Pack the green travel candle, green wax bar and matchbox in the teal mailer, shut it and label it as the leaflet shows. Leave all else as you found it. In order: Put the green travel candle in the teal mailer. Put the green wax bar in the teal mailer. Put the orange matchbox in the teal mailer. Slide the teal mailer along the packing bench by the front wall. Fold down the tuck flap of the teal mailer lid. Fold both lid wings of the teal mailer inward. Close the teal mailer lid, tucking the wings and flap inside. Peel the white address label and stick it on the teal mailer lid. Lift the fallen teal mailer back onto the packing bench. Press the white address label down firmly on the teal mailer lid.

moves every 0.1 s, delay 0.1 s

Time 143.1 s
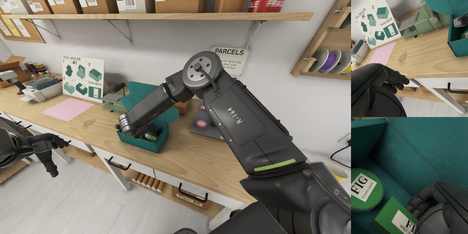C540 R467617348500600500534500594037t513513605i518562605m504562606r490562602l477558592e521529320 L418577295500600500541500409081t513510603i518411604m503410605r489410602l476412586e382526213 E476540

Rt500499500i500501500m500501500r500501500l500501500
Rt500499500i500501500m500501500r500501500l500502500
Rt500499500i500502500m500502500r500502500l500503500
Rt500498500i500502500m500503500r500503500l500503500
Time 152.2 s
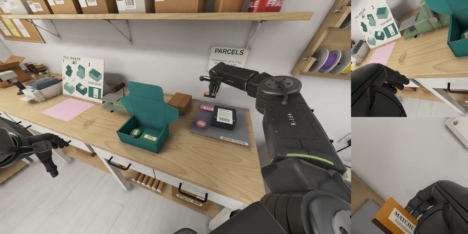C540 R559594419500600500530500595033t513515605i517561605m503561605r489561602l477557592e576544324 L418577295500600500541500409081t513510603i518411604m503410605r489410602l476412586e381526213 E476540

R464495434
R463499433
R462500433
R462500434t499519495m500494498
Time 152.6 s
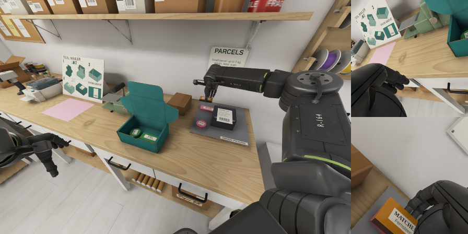C540 R547591398500600501531499595033t513515605i517561605m503561605r489561602l477557592e588538317 L418577295500600500541500409081t513510603i518411604m503410605r489410602l476412586e381526213 E476540

R462500434
R463500434499501500500
R462500433e497489499
R462500433e489477500
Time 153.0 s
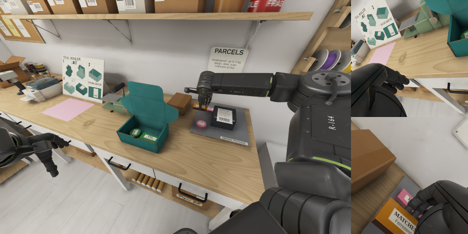C540 R535591377500600501531499595033t512515604i517561605m503561605r489561602l477557592e592537314 L418577295500600500541500409081t513510603i518411604m503410605r489410602l476412586e381526213 E476540

R462500434e481465500
R463500434e472459500
R463500434e464456501
R462500435498501500500e456456501
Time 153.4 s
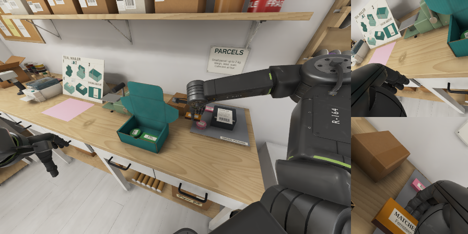C540 R523591357500600502531498595033t512515604i517561605m503561605r489561602l477557592e588528314 L418577295500600500541500409081t513510603i518411604m503410605r489410602l476412586e381526213 E476540

R458501439e442452500
R452501445e427449495
R444501458499501500500e414452491
R436502472e413467493
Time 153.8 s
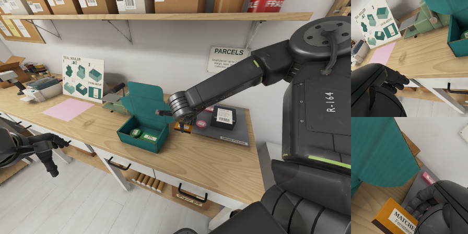C540 R509591339500600501532499595033t512515604i517561605m503561605r489561602l477557592e572514314 L418577295500600500541500409081t513510603i518411604m503410605r489410602l476412586e381526213 E476540

R432502491499501500500e416482494
R430503506499501500500e425498499
R431502517e434509502
R434503521e442517504
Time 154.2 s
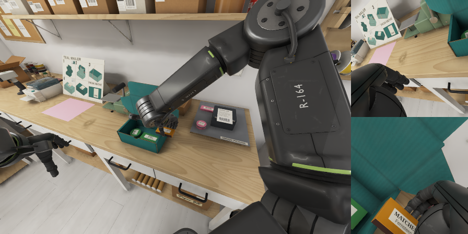C540 R489592337501600501534499594033t512515604i517561605m503561605r489561602l477557592e546505312 L418578295500600500541500409081t513510603i518411604m503410605r489410602l476412586e382526213 E476540

R444502520
R457502516
R473501509
hold
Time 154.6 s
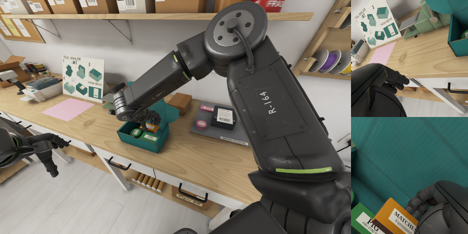C540 R472593343501600500534500594033t512515604i517561605m503561605r489561602l477557592e530510313 L418578295500600500541500409081t513510603i518411604m503410605r489410602l476412586e382526213 E476540

hold
hold
hold
hold
R501499500
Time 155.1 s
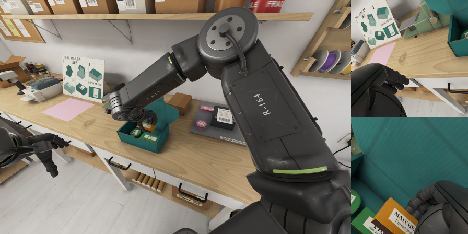C540 R469593343500600500534500594033t512515604i517561605m503561605r489561602l477557592e527511313 L418577295500600500541500409081t513510603i518411604m503410605r489410602l476412586e382526213 E476540

R502501501
R503511504500501501500
R505524508
R506538510
R506545510
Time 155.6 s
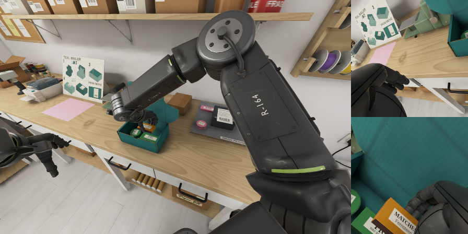C540 R470596345500600500534500594033t512515604i517561605m503561605r489561602l477557592e527513314 L418577295500600500541500409081t513510603i518411604m503410605r489410602l476412586e381526213 E476540

R505542507e495532516
R503533503e497528514
R502524501
R501518500
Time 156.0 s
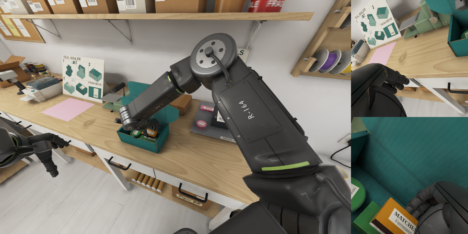C540 R471609347500600500534500594033t512515604i517561605m503561605r489561602l477557592e525521318 L418577295500600500541500409081t513510603i518411604m503410605r489410602l476412586e382526213 E476540

hold
R501506499t500514498i500492499m500496499r500498500
Rt500505500i500497500m500498500r500499500
Rt500499500i500501500m500501500r500501500l500501500
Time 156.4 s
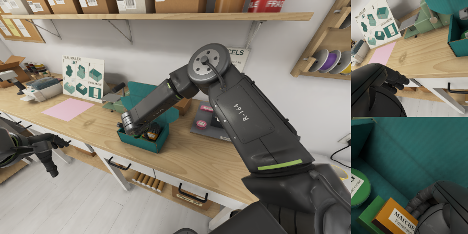C540 R471613347500600500534500594033t512515604i517561606m503561605r489561602l477557592e524525320 L418577295500600500541500409081t513510603i518411604m503410605r489410602l476412586e382526213 E476540

Rt500499500l500502500
Rt500499500i500502500m500502500r500502500l500503500
Rt500498500i500503500m500503500r500503500l500503500
Rt500495500i500506500m500506500r500506500l500507500
Ri500506500m500506500r500506500l500511500
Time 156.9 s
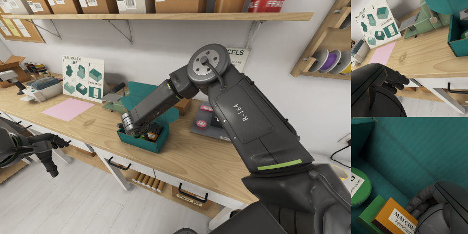C540 R471614347500600500534500594037t512513605i518563606m503563606r489563602l477559592e524525320 L418577295500600500541500409081t513510603i518411604m503410605r489410602l476412586e382526213 E476540

Rt500498500l501508500
Rl500506499
hold
Rl500502500
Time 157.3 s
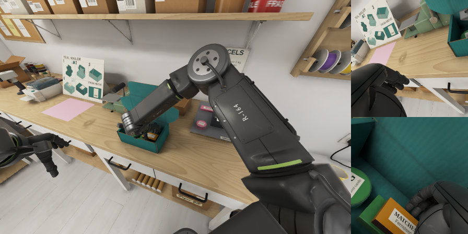C540 R471614347500600500534500594047t512509605i518569606m503569606r489569602l477569592e524525320 L418577295500600500541500409081t513510603i518411604m503410605r489410602l476412586e382526213 E476540

hold
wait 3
R503500500
hold
hold
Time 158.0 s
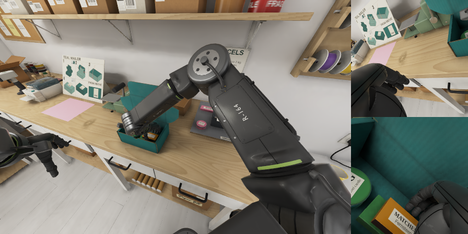C540 R471614347500600500534500594047t512509605i518569606m503569606r489569602l477571592e524525320 L418577295500600500541500409081t513510603i518411604m503410605r489410602l476412586e382526213 E476540

hold
hold
R501487499
R501475499
R500460496
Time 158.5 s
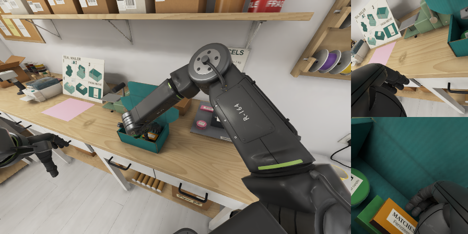C540 R471612347500600500534500594047t512509605i518569606m503569606r489569602l477571592e525525320 L418577295500600500541500409081t513510603i518411604m503410605r489410602l476412586e382526213 E476540

R499451491
R497448485
R495450481e505472484
R494458481e499473482
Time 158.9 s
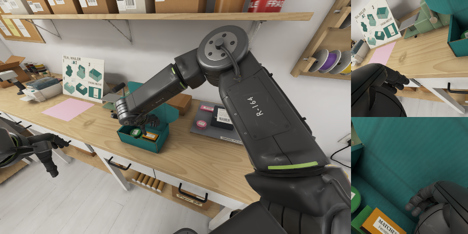C540 R470598345499600500534500594047t512509605i518569606m503569606r489569602l477571592e528517317 L418577295500600500541500409081t513510603i518411604m503410605r489410602l476412586e381526213 E476540

R495467484e496475480
R497479489e495482485
hold
hold
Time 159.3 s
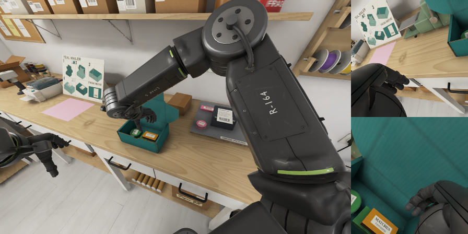C540 R469588340500600500534500594047t512509605i518569606m503569606r489569602l477571592e528509312 L418577295500600500541500409081t513510603i518411604m503410605r489410602l476412586e382526213 E476540

hold
hold
hold
R501499499
R501496499e499498501 L501496499e500497501
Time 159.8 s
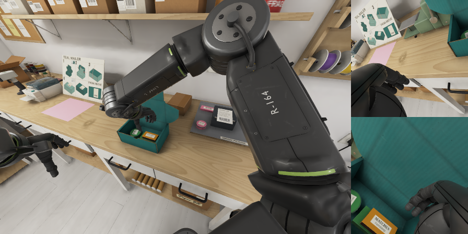C540 R469587340500600500534500594047t512509605i518569606m503569606r489569602l477571592e528508311 L418577295500600500541500409081t513510603i518411604m503410605r489410602l476412586e382526213 E476540

R501490499e499492501 L501490499e500491501
R502482499e499484501 L501482499e500482501
R502474499e500476500 L502473499e500475501
R502466499e501471499 L502466499e501471501
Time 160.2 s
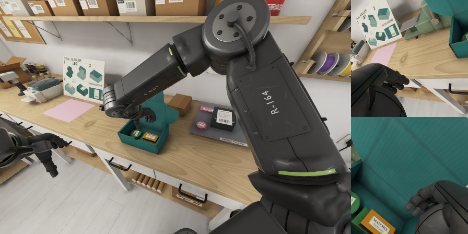C540 R469587340500600500534500594047t512509605i518569606m503569606r489569602l477571592e528508311 L418577295500600500541500409081t513510603i518411604m503410605r489410602l476412586e382526213 E476540

R502465500e501470499 L502464500e501470501
R501467500e500472500 L501467500e501470501
R501469500e499473501 L501469500e500471501
R501470500e499473501 L501471500e500471501
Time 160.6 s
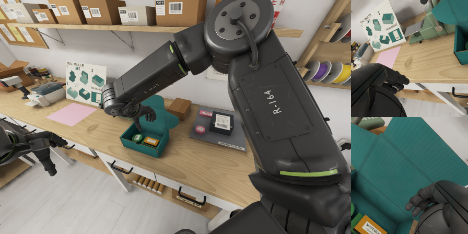C540 R469586340500600500534500594047t512509605i518569606m503569606r489569602l477571592e528507310 L418576295500600500541500409081t513510603i518411604m503410605r489410602l476412586e382526213 E476540

R501471499e499472501 L502471499e500471501
R502471499e499472501 L502471499e500471501
R502470499e499472501 L502469499e500471501
R502471499e499472501 L501471499e500471501
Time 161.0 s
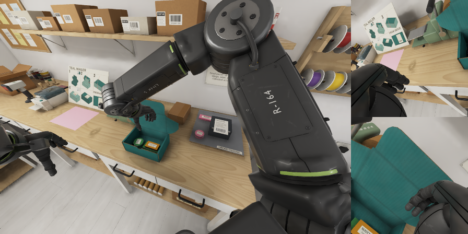C540 R469586340500600500534500594047t512509605i518569606m503569606r489569602l477571592e529509310 L418576295500600500541500409081t513510603i518411604m503410605r489410602l476412586e382527213 E476540

R501471500e498472501 L501470499e500471501
R501471500e498472501 L501470500e500470501
R501472499e498472501 L502471500e500470502
R502475499e497474502 L502475500e500471502
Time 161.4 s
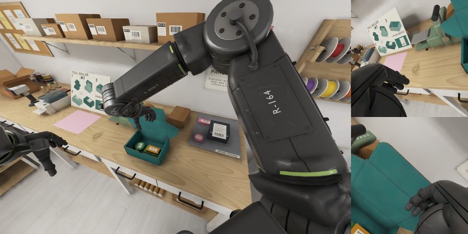C540 R469586340500600500534500594047t512509605i518569606m503569606r489569602l477571592e528509310 L418576295500600500541500409081t513510603i518411604m503410605r489410602l476412586e382527213 E476540

R502482499e497480502 L502482499e500478502
hold
hold
hold
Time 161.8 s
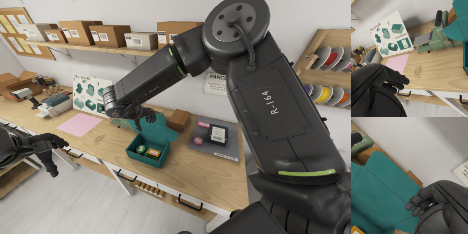C540 R469587340500600500534500594047t512509605i518569606m503569606r489569602l477571592e528508311 L418577295500600500541500409081t513510603i518411604m503410605r489410602l476412586e381526213 E476540

hold
hold
B500501495
B498503484
B497506469
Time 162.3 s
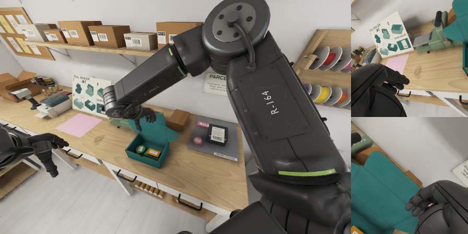C540 R469587340500600500534500594047t512509605i518569606m503569606r489569602l477571592e528508311 L418577295500600500541500409081t513510603i518411604m503410605r489410602l476412586e382526212 E476540

B495509456
B495511444
B494512434
B493514427
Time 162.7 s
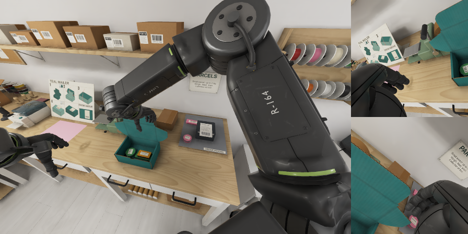C540 R469587340500600500534500594047t512509605i518569606m503569606r489569602l477571592e526508312 L418577295500600500541500409081t513510603i518411604m503410605r489410602l476412586e382526210 E476540

B492515424
B493515423
B493514425
B493514430
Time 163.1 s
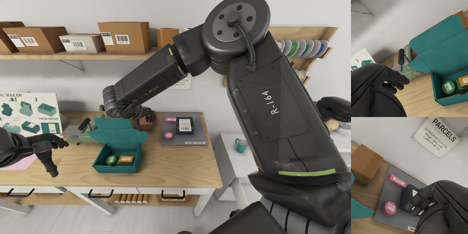C540 R469587340500600500534500594047t512509605i518569606m503569606r489569602l477571592e528508311 L418577295500600500541500409081t513510603i518411604m503410605r489410602l476412586e381526213 E476540

B494512438
B495510448
B496507460
B497505473
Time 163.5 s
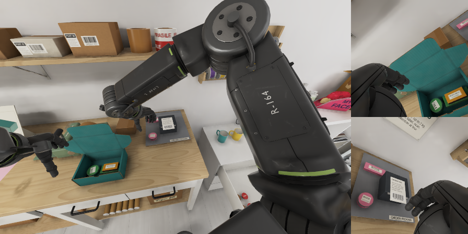C540 R469587340500600500534500594047t512509605i518569606m503569606r489569602l477571592e527508311 L418577295500600500541500409081t513510603i518411604m503410605r489410602l476412586e382526212 E476540

B499503487
hold
hold
hold
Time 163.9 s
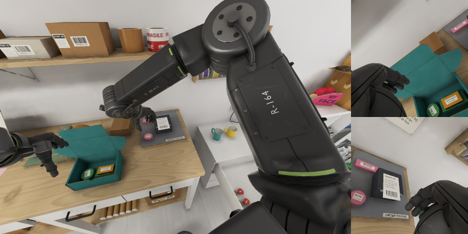C540 R469587340500600500534500594047t512509605i518569606m503569606r489569602l477571592e528508311 L418577295500600500541500409081t513510603i518411604m503410605r489410602l476412586e382526213 E476540

hold
hold
E507502
E529508
E561517
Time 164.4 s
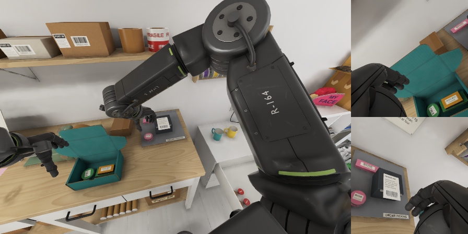C540 R469587340500600500535500594047t512509605i518569606m503569606r489569602l477571592e528508311 L418577295500600500541500409081t513510603i518411604m503410605r489410602l476412586e381526214 E476540

E589526
E601529
E591526
E561518
